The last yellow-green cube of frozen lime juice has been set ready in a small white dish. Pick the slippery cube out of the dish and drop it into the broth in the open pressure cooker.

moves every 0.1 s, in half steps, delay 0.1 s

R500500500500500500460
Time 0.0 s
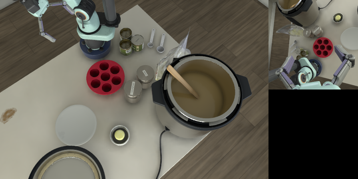C569 R448630352557581484447522418092e406616420

R502506499499502504460
R506514493497502512460
R512526487493506523500
R518536480489508532465
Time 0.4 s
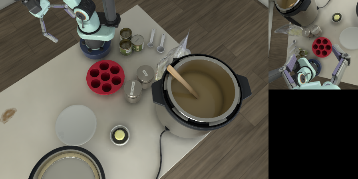C569 R448631352554582483445519418076e407616421

R524546474487510540500
R528556468486512542500
R533566457486512542500
R536578448486512542500
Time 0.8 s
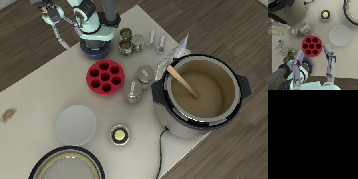C569 R452639347533591474438500421049e418610423

R540588439489512538500
R543594431490510537500
R544598427492510529500
R542600425493506523500
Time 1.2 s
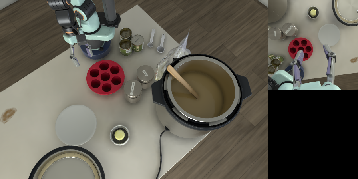C569 R459654337510594467436480426049e430605418

R540602426496506515500
R537604427
R535606427498504499500
R533606428500504494500
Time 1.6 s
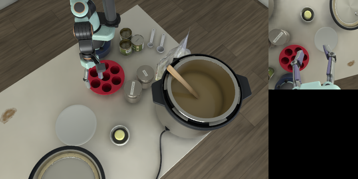C569 R466672324500593464436473428049e448603406

R533606428501502488500
R530608430503502482500
R530610430502500478500
R530610432503500476500
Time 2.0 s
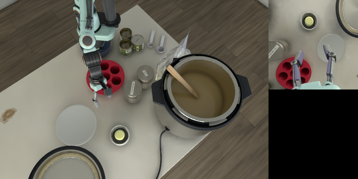C569 R471690312505594466433478429049e466608390

R531610434503500474500
R533612437504500472500
R531604442502502471500
R528592452501502473500
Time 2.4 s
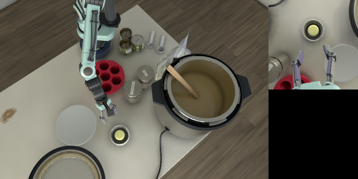C569 R476709301519593468430490429049e471620372

R525572463500502477500
R520554474501502484500e498548456
R513534485501502490500e501532473
hold
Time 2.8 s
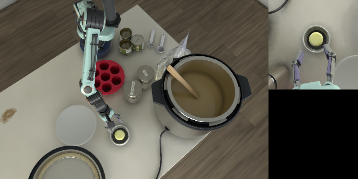C569 R480722295530590468429499430049e470631359

hold
hold
R499502498
R497516489
R494530477
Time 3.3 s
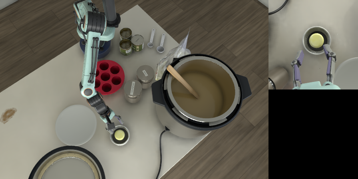C569 R481723294531590468428500430049e470633358

R499540475
R505542476
R513542483
R515540485e493530479
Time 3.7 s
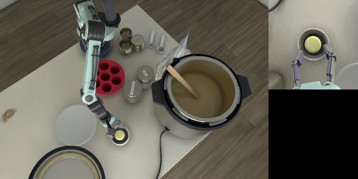C569 R481730290531590468428500430049e470638354

R514536487e488524482
R510530488e486520484
R509522492e491516489
R505514495e492510491
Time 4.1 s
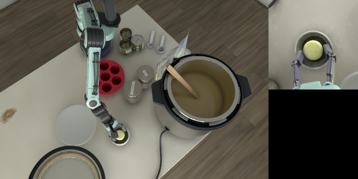C569 R483736288531590468428500430049e468643351

R503508497
hold
hold
hold
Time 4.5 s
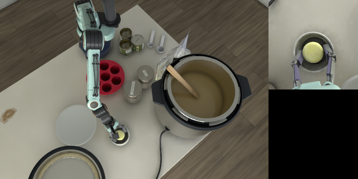C569 R483737288531590468428500430049e467644350

R500500500498500499487
hold
hold
hold
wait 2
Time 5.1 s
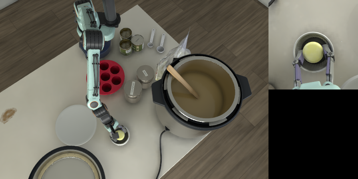C569 R483737288531589467428499430044e467644350

R500496500
R500482500
R500460500
R500428500
R499402502
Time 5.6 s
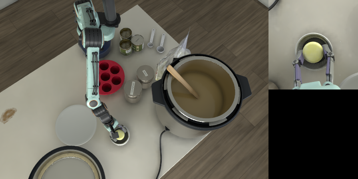C569 R483733288531589467428499430044e467642351

R499384502
R498382499
R498400499e490452535
R498424499e495468526
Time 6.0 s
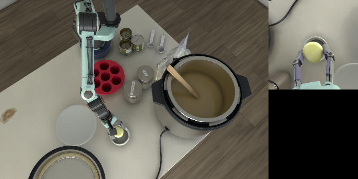C569 R483715288531589467428499430044e465632357

R500458500
R500480500
hold
hold
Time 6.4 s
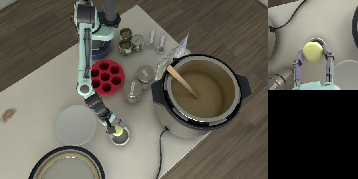C569 R483707288531589467428499430044e464627360

hold
R513478506500494500500
R524454511498488499500
R543420518499482498500
R552400523499478498500
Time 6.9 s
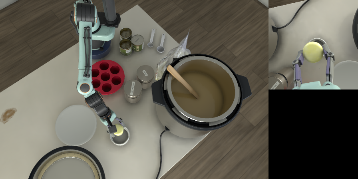C569 R485704288532589468430499428044e464626362

R559386525499478498500
R563382526499478498500e482466534
R566382529499480498500e477470529
R568384530499480498500e473476523
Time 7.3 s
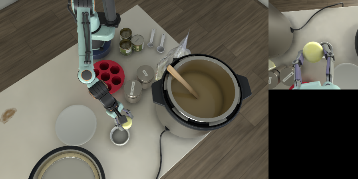C569 R493689292536588471439499421044e463620368

R574390533496480499500e479480521
R579396537496480499500e487486515
R590408542495478496500e499492512
R599422547497478497500e509498505
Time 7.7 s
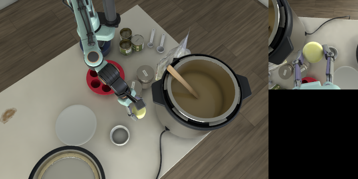C569 R506667298541588475450498414044e459616371

R610446550497476495500e523506498
R618468552499478496500e533512493
R624492554500478494500
R623510556502478494500
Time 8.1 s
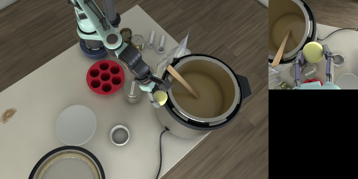C569 R524656306546586479462498408044e462617372

R621530555502478494500
R618542554501480496500
R614554553501480496500
R610562552501480496500
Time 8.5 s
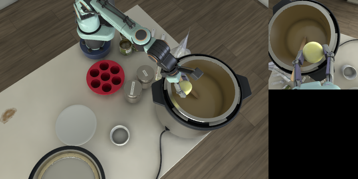C569 R545660316551585486474500404044e471621370

R602574552501480498500
R592582549500480500500
R575582544499482502500
R558576537499484502500
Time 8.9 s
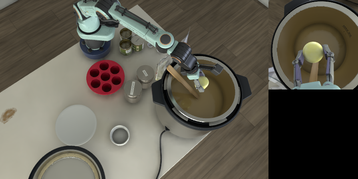C569 R563672324553585492485500401044e482628369

R539560530500488500500
R523546521502492501500
R511526512
hold
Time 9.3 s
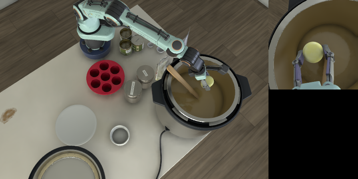C569 R571683330553585497493500400044e488634369

hold
hold
R500498500500500500524
hold
hold
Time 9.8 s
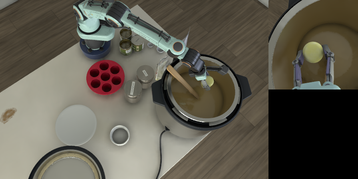C569 R572685331552585497494501400044e489635368

R500500500
hold
hold
R500498500
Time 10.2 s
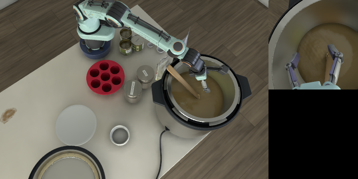C569 R572684331552585497494501400068e489635368

R495480503
R490458505
R482430512
R474412518
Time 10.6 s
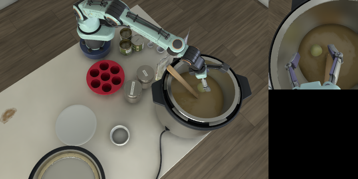C569 R571680331552585497494501400068e488633369

R466400524
R459398526
R454400531
R451406532
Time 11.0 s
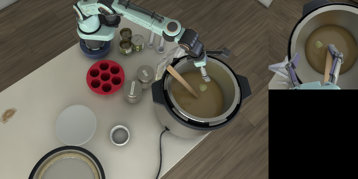C569 R565664335552585497494501400068e483626373

R456422529
R464440523
R479466515
R490484507
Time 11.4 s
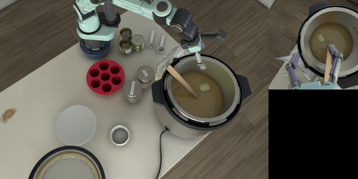C569 R558651340552585497493501400068e476618377

hold
hold
hold
hold
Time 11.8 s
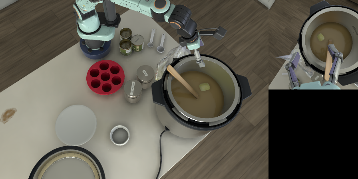C569 R557650340552585497494501400068e474617378

hold
hold
hold
hold
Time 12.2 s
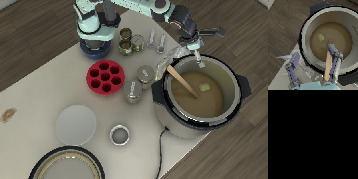C569 R557650340552585497494501400068e474617378

hold
hold
hold
hold
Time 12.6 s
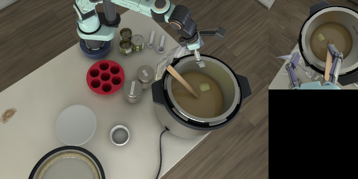C569 R557650340552585497494501400068e474617378

hold
hold
hold
hold
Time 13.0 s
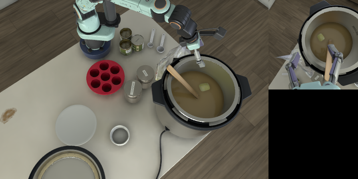C569 R557650340552585497494501400068e474617378

hold
hold
hold
hold
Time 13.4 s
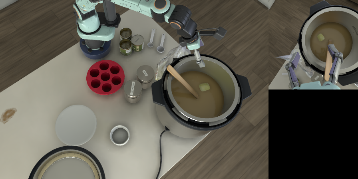C569 R557650340552585497494501400068e474617378

done
